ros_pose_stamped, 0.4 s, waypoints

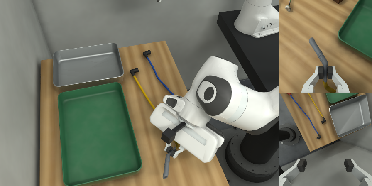R 591 -215 1047, 24 25 -94, 93 -32 15, 80. L 609 282 863, 52 40 -75, 60 -80 0, 8. Camera 747 632 1557, -9 -63 -77, -99 17 -2
right_pose: {position: {x: 0.5907, y: -0.2148, z: 1.0466}, orientation: {x: -0.795, y: -0.580, z: -0.174, w: 0.031}}
right_gripper: {position: 0.0800}
left_pose: {position: {x: 0.6085, y: 0.2816, z: 0.8629}, orientation: {x: -0.888, y: -0.298, z: -0.333, w: 0.112}}
left_gripper: {position: 0.0083}

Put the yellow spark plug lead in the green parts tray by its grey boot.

right_pose: {position: {x: 0.5905, y: -0.2147, z: 1.0469}, orientation: {x: -0.795, y: -0.580, z: -0.174, w: 0.030}}
left_pose: {position: {x: 0.6044, y: 0.2749, z: 1.0213}, orientation: {x: -0.872, y: -0.290, z: -0.374, w: 0.124}}
left_gripper: {position: 0.0002}
